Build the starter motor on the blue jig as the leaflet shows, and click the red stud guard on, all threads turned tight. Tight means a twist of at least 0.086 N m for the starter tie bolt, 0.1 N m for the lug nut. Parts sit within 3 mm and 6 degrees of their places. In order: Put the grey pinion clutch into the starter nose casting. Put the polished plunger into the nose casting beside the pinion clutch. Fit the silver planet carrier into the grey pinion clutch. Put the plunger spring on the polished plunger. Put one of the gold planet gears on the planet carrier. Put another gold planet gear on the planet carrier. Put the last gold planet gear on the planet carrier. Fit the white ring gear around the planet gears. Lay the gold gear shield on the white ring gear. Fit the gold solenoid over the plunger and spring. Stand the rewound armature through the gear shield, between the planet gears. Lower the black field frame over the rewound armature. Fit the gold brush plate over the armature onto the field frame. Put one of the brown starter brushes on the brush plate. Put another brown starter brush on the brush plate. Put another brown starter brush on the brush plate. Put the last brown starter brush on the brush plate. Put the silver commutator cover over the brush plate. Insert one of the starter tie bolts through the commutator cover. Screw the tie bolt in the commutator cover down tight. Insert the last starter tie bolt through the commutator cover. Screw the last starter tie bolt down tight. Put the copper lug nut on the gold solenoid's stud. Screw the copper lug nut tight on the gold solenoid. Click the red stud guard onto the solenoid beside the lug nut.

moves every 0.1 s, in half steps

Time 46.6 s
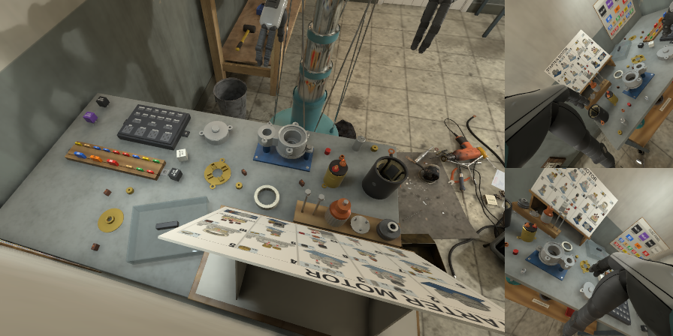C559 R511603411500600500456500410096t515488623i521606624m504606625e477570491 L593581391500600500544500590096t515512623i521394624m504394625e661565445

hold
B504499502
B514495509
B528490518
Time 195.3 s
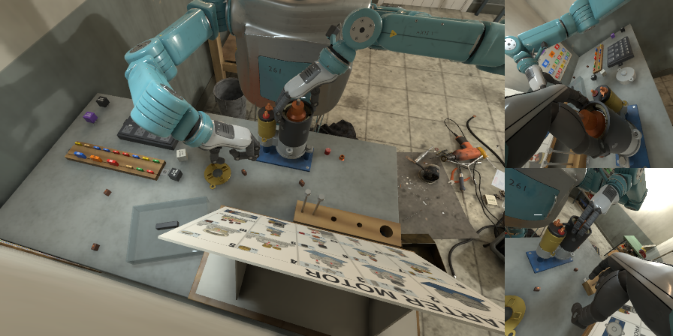C559 R487617329500600500599500515046t518507622i514592624m506544574e436591383 L524615363502600499594498535075t515497625i524407626m506407626e618569355

Rt499482501i501512500
Rt498492499i501506499
Rt498497499
hold
hold
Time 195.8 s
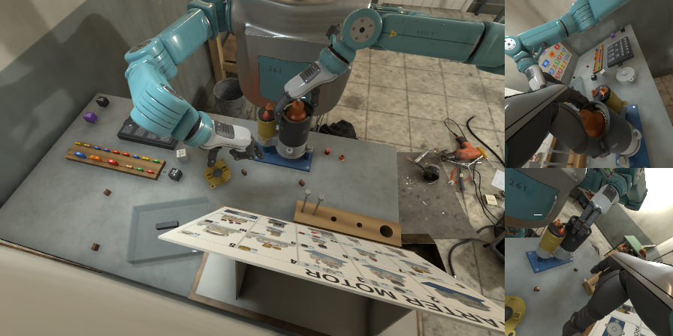C559 R487617329500600500599500515072t515488623i516606624m506544574e436591383 L524615363502600499594498535075t515497625i524407626m506407626e618569355

L498500501t501477499i499512501m500512499
Lt500501500i500501500m500501500
Li500499500m500499500
Lt500501500i500498500m500498500
Li500497500m500497500
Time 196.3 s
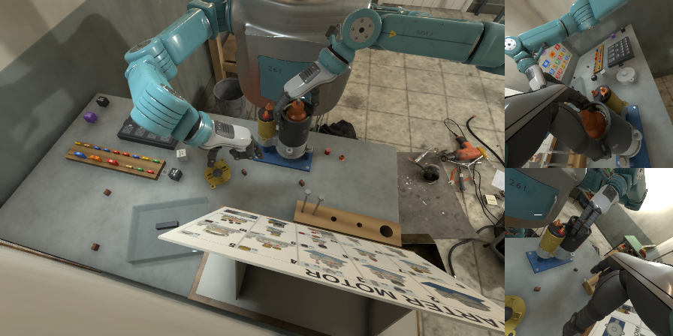C559 R487617329500600500599500515072t515488623i516606624m506544574e436591383 L524615363502600499594499535080t515501624i524406626m506406626e618570355

Lt500501500i500497500m500497500
Lt500507500i500492500m500492500
Lt500511498i500492499m500491500
Lt500508499
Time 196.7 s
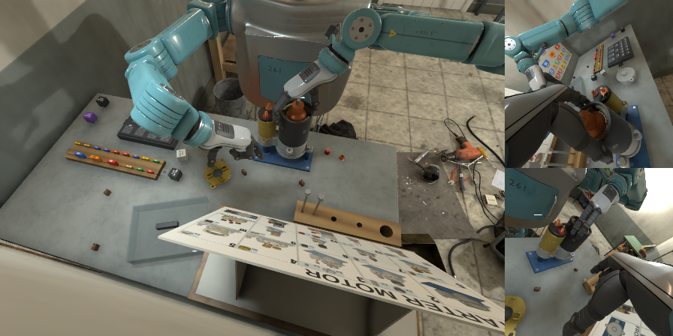C559 R487617329500600500599500515072t515488623i516606624m506544574e436591383 L524615363502600499594499535095t515508624i524397625m506398626e618569355

hold
hold
Lt500499500
R497504504500506500500t500510501i499495501 L502490499500502500500t500496501i500508501m501505500
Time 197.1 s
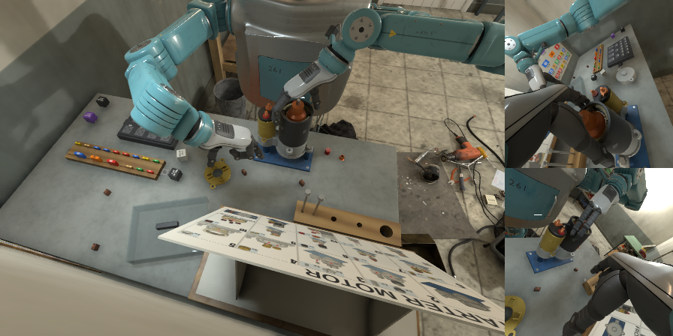C559 R487617329500600500599500515071t515488623i516606624m506544574e436591383 L524615363502600499594498535096t515511623i524396625m506395626e618569355

R489512510500516500500 L504470498500506500500t500490501i500513501m501510500
R480522517501528502500i500496501 L512448489500512500500t500486501i500513500m500511500
R471532523501540502500t500502501i500497501 L526430476501516502500t500487500i500510499m500511499e531492520
R468542530500550500500i500495500 L546426454501520502500t500489500i500495500m500511500
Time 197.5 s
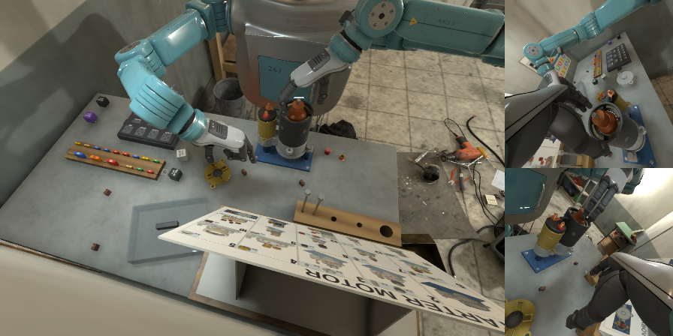C559 R482622333499600500600501492059t515497624i515600625m506544574e427595388 L528603359501600499597499526070t515496624i524412625m506409625e621568358

R464548536499556498500i500496500 L562432437501522502500t500488500m500512500
R461552538500560500500 L576448424500524500500t500487500m500512500
R461554538502562499500e432516577 L584466417500524500500t500489500m500512500
R463556537502562499500 L583488420500524500500t500501500i500501500m500501500
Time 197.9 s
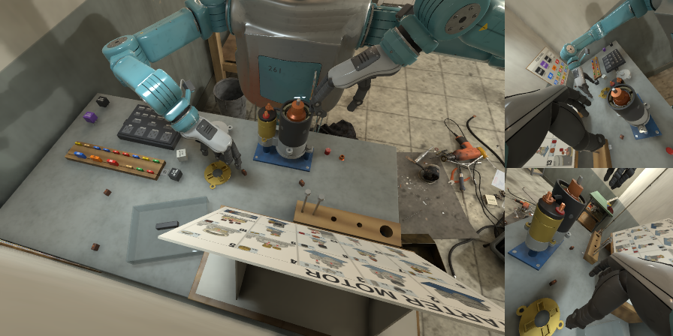C559 R474633341499600500587501451058t515497625i515596625m506544574e411600403 L544594344500600500600500510054t515483625i524403626m506424625e630574361

R464556536502562499500 L571508428500522500500t500492499i500509501m500504499
R467556532500558500500t500500499 L552522444499518498500t500501500i500501500m500503500
R473552527500552500500 L532530466499512498500t500497500i500504499m500505500
R482542518500542500500 L515526486t500498500i500507499
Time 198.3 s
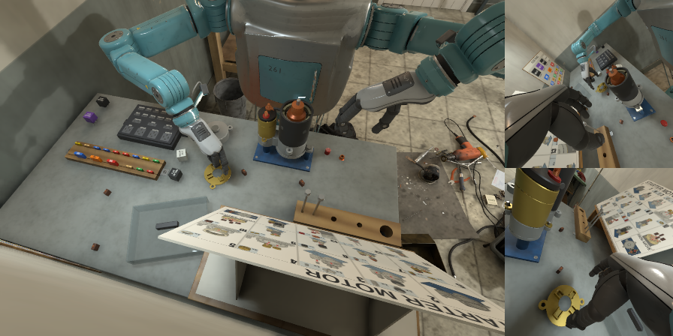C559 R469643346499600500564501423057t515498624i515596625m506544574e403603416 L553597334500600500600500499050t515481624i524407626m506426625e633579362

R489532510500530500500 L504514496500502500500i500510500
R496522504500520500500 Li500512500
L500500500i500512500
Lt500501500i500508500m500501500
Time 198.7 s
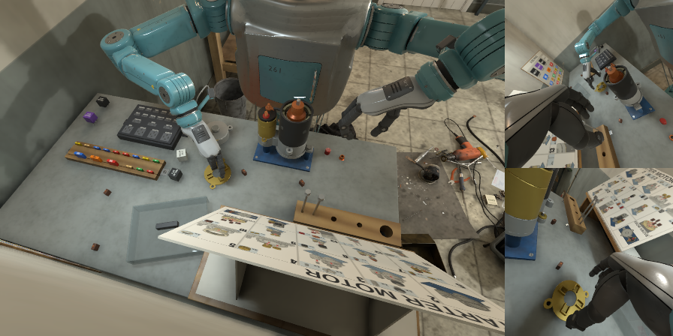C559 R467648348499600500551500414058t515497624i515596625m506544574e402605418 L554599334500600500600500498038t515479624i524423625m506427625e634580362

Lt501484497i499505500m500508498
Lt499500500i500502500m500500501
Lt500497500i500504500m500501500
Lt500508501i500502500m500496501
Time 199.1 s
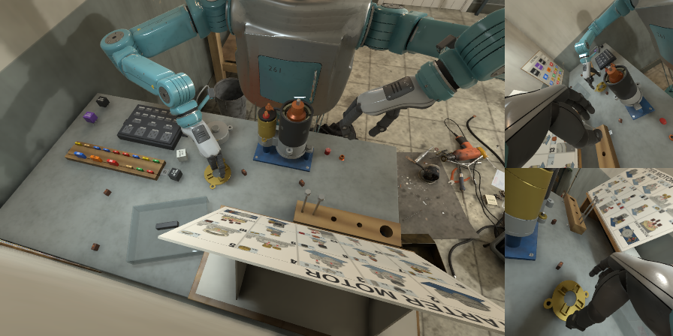C559 R467648348499600500551500414058t515497624i515596625m506544574e402605418 L554599334500600500600500498031t515474624i524427625m506430625e634580362

Li500501500
L499500498
hold
hold
hold
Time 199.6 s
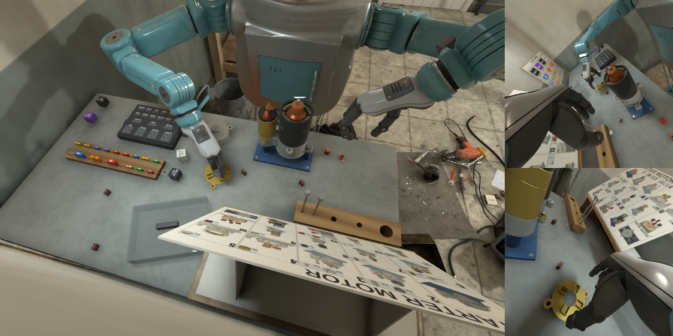C559 R467648348499600500551500414058t515497624i515596625m506544574e402605418 L554599334500600500600500498036t515479624i524428625m506428625e634580362

R500508500
R500518500
R498530501
R498536501501500497500t500504500i500496500
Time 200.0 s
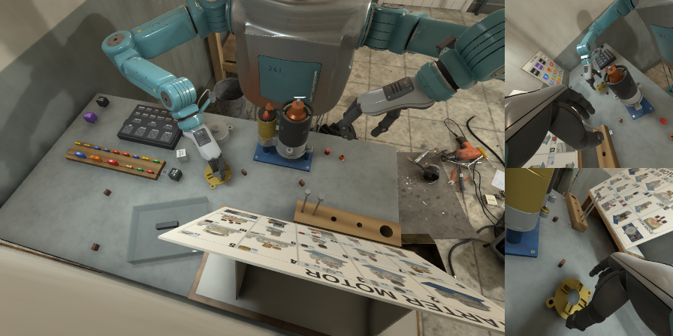C559 R467652348500600500552500414057t515497624i515596625m506544574e402607418 L554599334500600500600500498036t515479624i524428625m506428625e634580362

R499538498t500507501i500494501
R500536500t500503500i500497500
R500528500
R500520500
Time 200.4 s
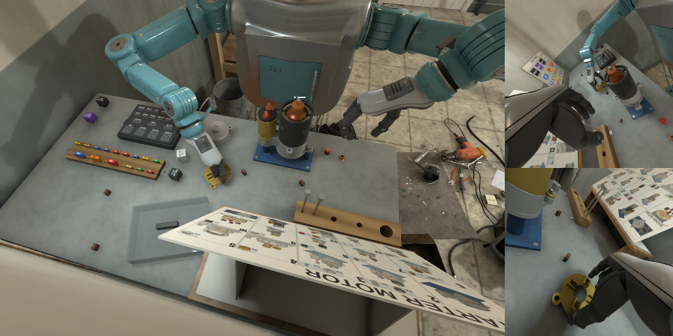C559 R467659348501600501552500414051t515501624i515592625m506544574e403610419 L554599334500600500600500498036t515479624i524428625m506428625e634580362

R500510500
Re499494498
hold
R500500500
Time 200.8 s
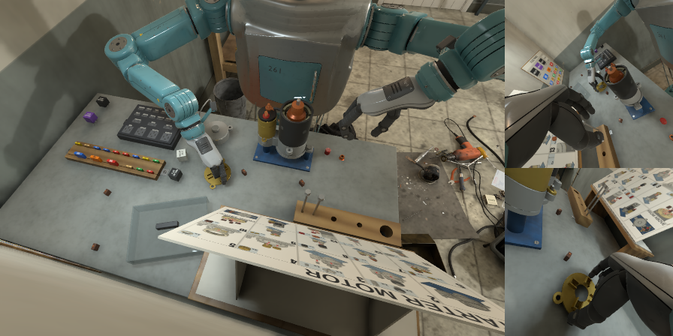C559 R467660348501600501552500414052t515501624i515592625m506544574e402610419 L554599334500600500600500498036t515479624i524428625m506428625e634581362

hold
Rt500507500i500494500
hold
Rt500506500i500494500
Rt500501500i500499500
Rt500505500i500495500m500500499
Rt500510500i500490500m500500497
Rt500513500i501487500
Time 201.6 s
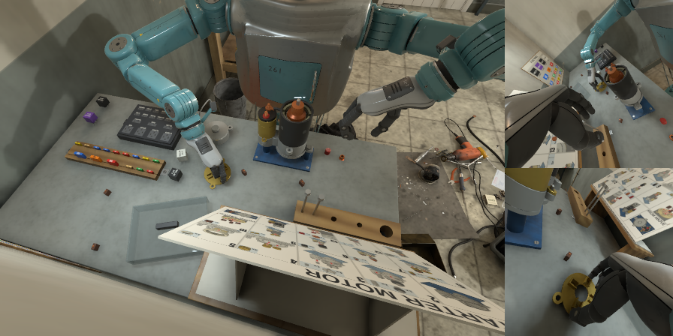C559 R467660348501600501552500414044t515506624i515587625m506544574e402610419 L554599334500600500600500498036t515479624i524428625m506428625e634581362

Rm500500497
R500490500t501513500i501487500m500500497
R500472500m500500497
R505442502m500500497
